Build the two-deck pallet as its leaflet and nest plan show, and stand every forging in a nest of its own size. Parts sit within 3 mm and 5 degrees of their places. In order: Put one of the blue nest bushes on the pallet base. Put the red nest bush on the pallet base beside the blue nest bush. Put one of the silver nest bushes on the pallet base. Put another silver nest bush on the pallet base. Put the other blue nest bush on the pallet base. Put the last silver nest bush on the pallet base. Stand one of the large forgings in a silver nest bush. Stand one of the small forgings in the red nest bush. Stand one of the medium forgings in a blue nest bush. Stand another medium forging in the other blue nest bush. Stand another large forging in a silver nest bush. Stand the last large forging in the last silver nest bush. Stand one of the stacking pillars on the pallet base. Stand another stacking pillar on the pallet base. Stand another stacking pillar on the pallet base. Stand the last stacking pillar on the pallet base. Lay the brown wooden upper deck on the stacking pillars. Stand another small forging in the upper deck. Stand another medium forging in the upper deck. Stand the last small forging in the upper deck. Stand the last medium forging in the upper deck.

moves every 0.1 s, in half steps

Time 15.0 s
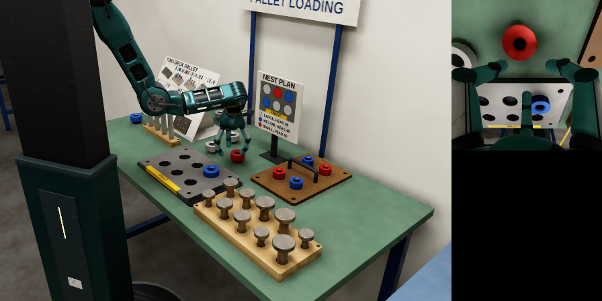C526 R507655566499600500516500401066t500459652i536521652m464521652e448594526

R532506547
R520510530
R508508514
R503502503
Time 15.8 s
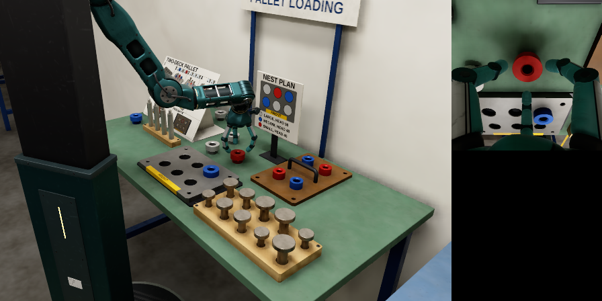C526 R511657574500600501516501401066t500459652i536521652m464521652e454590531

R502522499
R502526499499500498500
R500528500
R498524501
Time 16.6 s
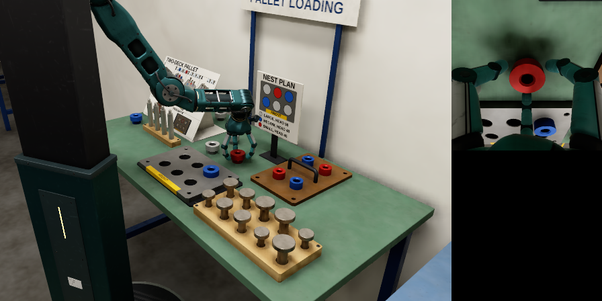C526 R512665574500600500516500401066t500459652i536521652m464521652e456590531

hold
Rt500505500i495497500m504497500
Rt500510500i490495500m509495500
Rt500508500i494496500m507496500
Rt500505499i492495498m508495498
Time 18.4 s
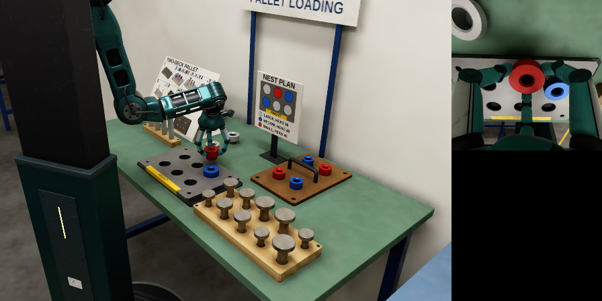C526 R486655560500600500520500402047t500468651i528516651m472516651e430600520

R433496467500496500500
R449502474
R466508482
R481510491
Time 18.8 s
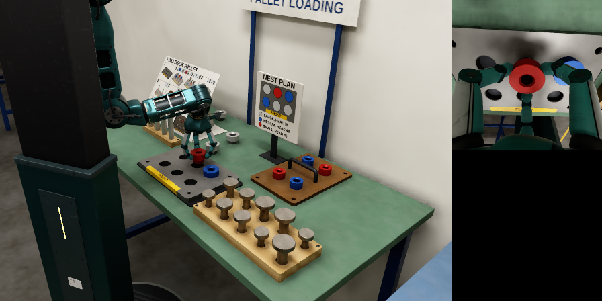C526 R476656555500600500521500402047t500468651i528516651m472516651e418601515

hold
hold
hold
hold
R499506498
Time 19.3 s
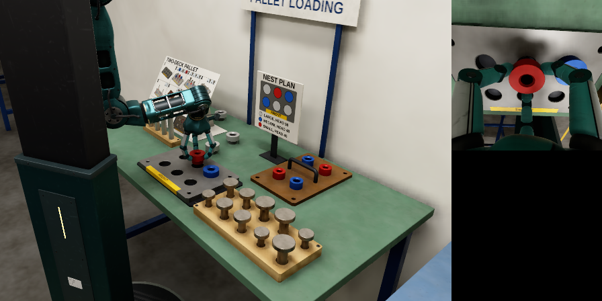C526 R475656555500600500521500402047t500468651i528516651m472516651e417601515

R499512498
R499514498
R500516500
R498520501
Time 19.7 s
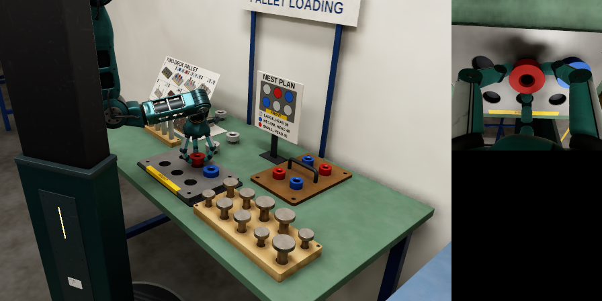C526 R475660555500600500521500402047t500468651i528516651m472516651e417601515

R498522501
R500518500
R500512500
hold
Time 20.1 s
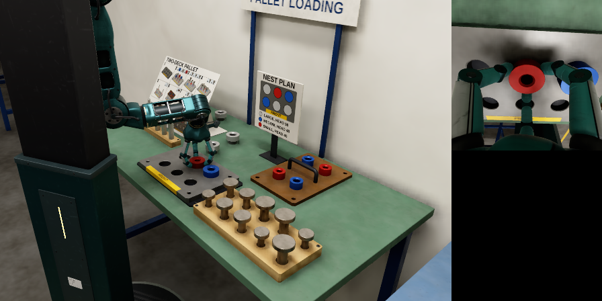C526 R475664555500600500521500402047t500468651i528516651m472516651e417601515

hold
Rt500516494i479487491m520488491
R500500500t500505499i493495498m507496498
R500498500t500499500i501500500m499500500
R500496500t500499500
R500488500t500499500i501501500m499501500
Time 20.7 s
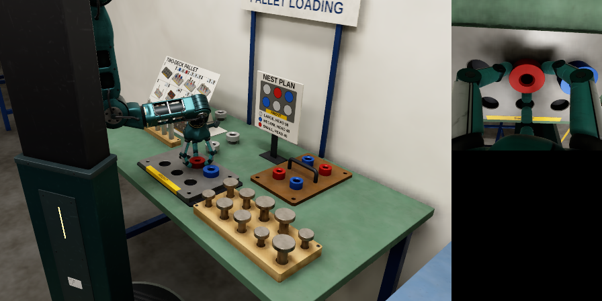C526 R475663555500600500521500402052t500466652i530517652m470517652e417601515

R502478504t500498500i501501500m499501500
R506468519t500495500i505503500m495503500
R513464538t500494500m494504500
R523474566
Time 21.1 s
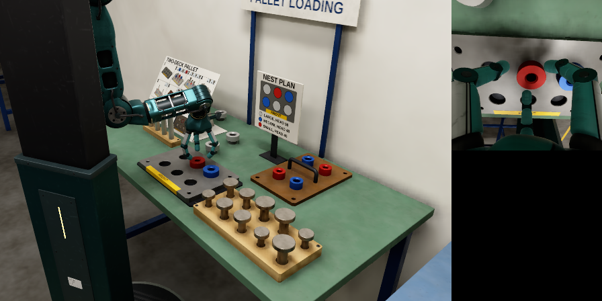C526 R477656561500600500521500402063t500460652i535520652m465520652e419601516

R531490589
R534496601t500499501
R533496599501500502500m500500501
R528496588
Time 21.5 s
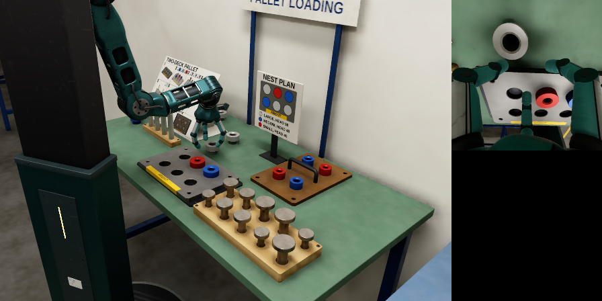C526 R484655582499600500521500402066t500459653i535520652m463521652e432599526

R524498573i501500500
R516506552
R511510535
R505508515
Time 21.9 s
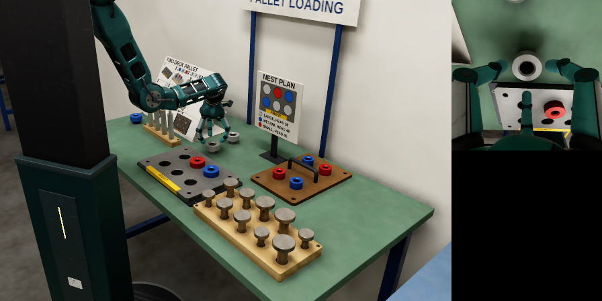C526 R487657592499600500521500402066t500459653i536521652m464521653e439596533

hold
hold
hold
R502510499499498498500
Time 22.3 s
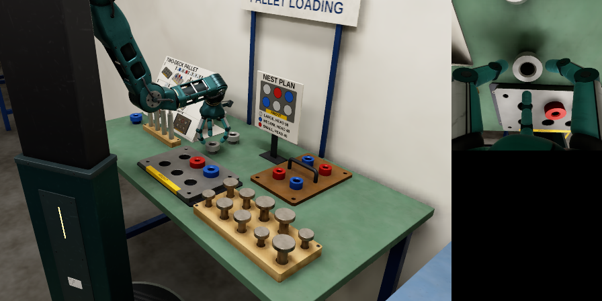C526 R487657592500600500521500402066t500459653i536521652m464521653e440596534

R502522499
R502528499
R502528499502500499500
R500522500
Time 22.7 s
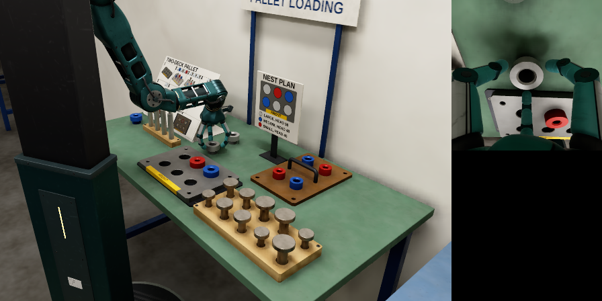C526 R488663592500600500522500402066t500459653i536521652m464521653e440595534

R500516500
hold
R500502500
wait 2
Rt500506500i496498501m505497500
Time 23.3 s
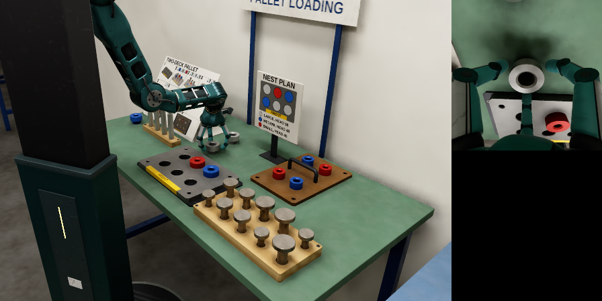C526 R488664592500600500522500402066t500459653i536521652m464521653e440595534

Rt500512500i491495501m510494500
Rt500502500i499499500m502499500
Rt500507498i490495497m510494497
Rt500514495i482490493m518489493
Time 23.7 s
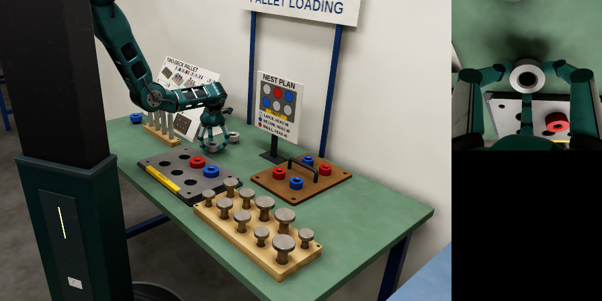C526 R487664592500600500522500402052t500466652i530518652m470517652e440595534

Rt500524491i471483487m529483486
Rt500524490i471483485m529483485
hold
R500492500i472484486
R500482500
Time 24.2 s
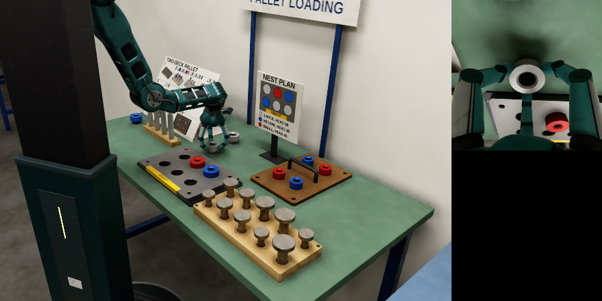C526 R487664592500600500522500403047t500469652i528516652m472516652e440595534

R500468500t500522491
R500452500
R493440490
R483436472498498501500
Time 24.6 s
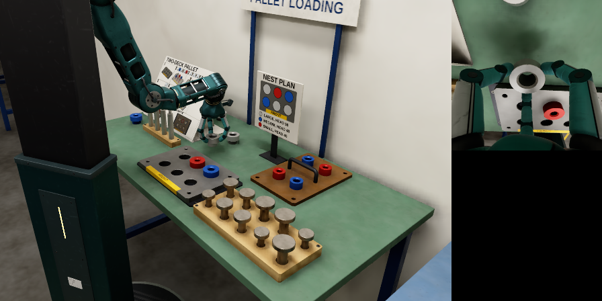C526 R487654591501600501522501402047t500469652i528516652m472516652e439596533

R471450449498494501500
R458474429500492500500
R448496414501490502500
R446504408499490503500
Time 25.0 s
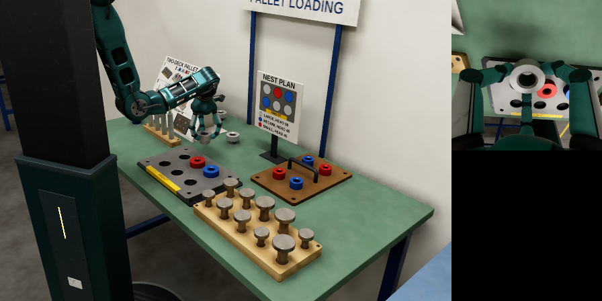C526 R479648577500600501527501404047t500469652i528516652m472516652e429600523

R447506410498490501500
R447506410498490501500
R448506412498490501500
R448506412498490501500
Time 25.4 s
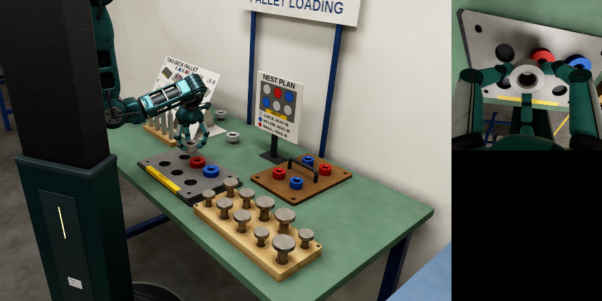C526 R468649558500600501534501406047t500469652i528516652m472516652e414601514

R452512416498492501500
R460522430498492501500
R472530451498494501500
R484532474
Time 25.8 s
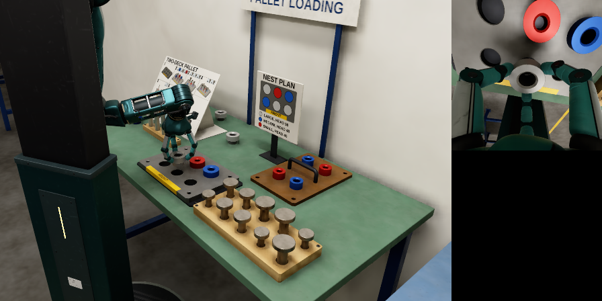C526 R459653543500600501539501408047t500469652i528516652m472516652e402600511

R495524489
R499512498
hold
hold
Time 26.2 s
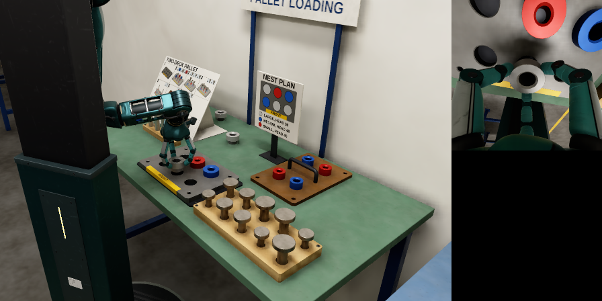C526 R459656542500600500540500408047t500469652i528516652m472516652e401600511

hold
R500506500
R502512499
R502514499
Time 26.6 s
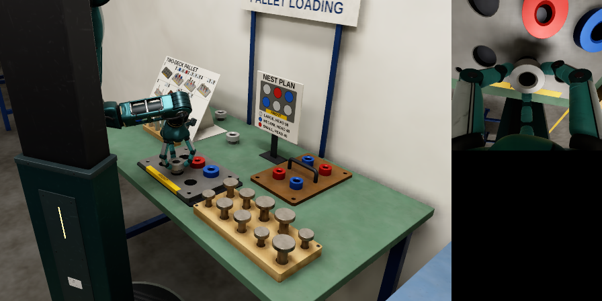C526 R459658541500600500540500408047t500469652i528516652m472516652e401600511

R502514499
R500518500
R500522500
R500520500
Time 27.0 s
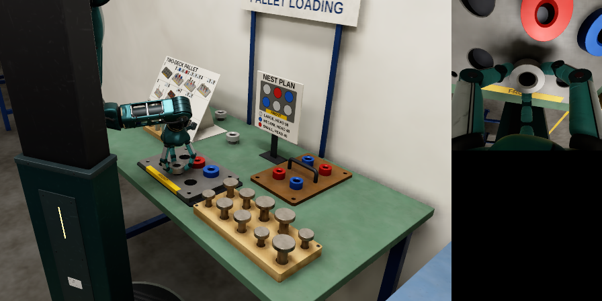C526 R459662541500600500540500408047t500468652i528516652m472516652e401600511

R500512500
hold
hold
Rt500517494i478488491m522488491
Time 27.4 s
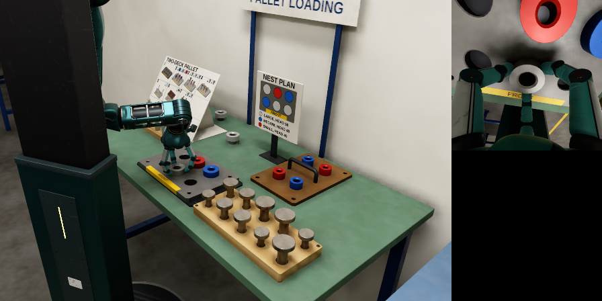C526 R459663541500600500540500408047t500468652i528516652m472516652e401600512

Rt500506499i492496498m508496498
R500498500t500499500i501500500m499500500
R500496500t500499500
R500490500t500499500i501501500m499501500
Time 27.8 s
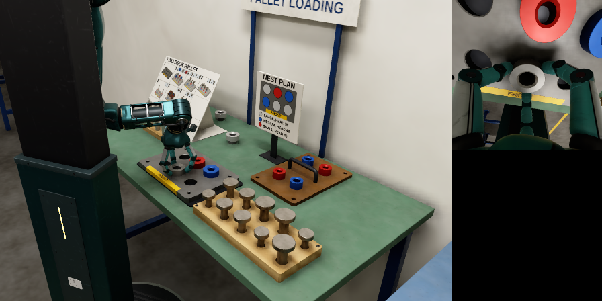C526 R459663541500600500540500408052t500466652i530518652m470517652e401600511

R502478504502500499500t500498500i501501500m499501500
R509466516502504499500t500494500i505503500m495503500
R522458530500510500500t500493500i505503500m494504500
R537460554500516500500
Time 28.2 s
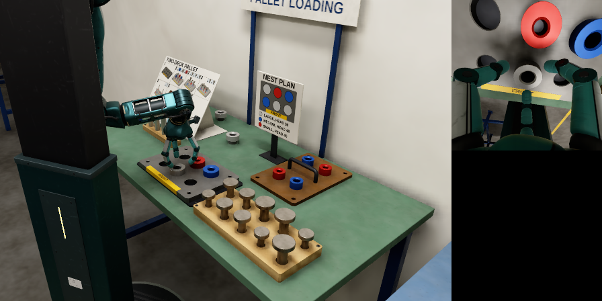C526 R462655546500600500535500406064t500460652i535520652m465520652e403600511

R550464572500520500500m498501500
R555468579500522500500
R555468580500524500500
R554470581502524499500
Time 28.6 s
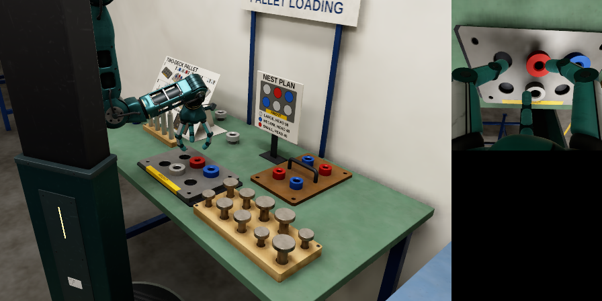C526 R473648563500600500519500402066t500459652i536521652m464521652e417601515

R554470581502524499500
R554468581502524499500
R555468580502524499500
R555470580502522499500
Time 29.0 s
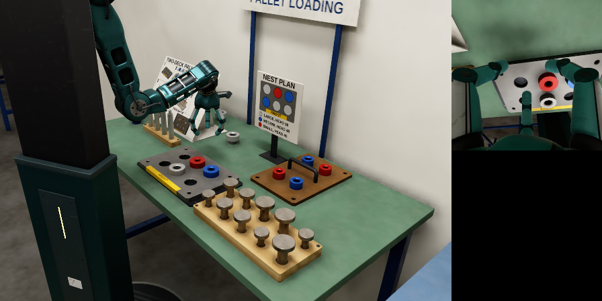C526 R485642581500600500501500400066t500459652i536521652m464521652e431599525

R553470579502522499500
R553470579502524499500
R553470579500524500500
R555468580500524500500
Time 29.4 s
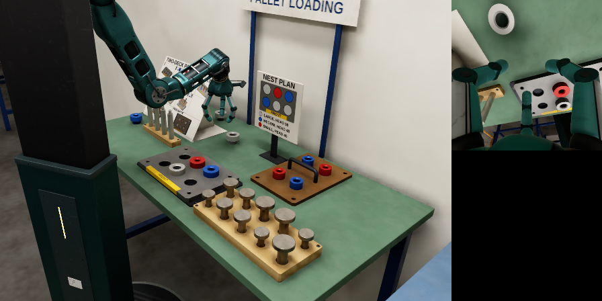C526 R496635598500600500484500401066t500459652i536521652m464521652e443594537

R553468579501522497500
R549474570501520497500
R539482559502518499500
R528490544502514499500
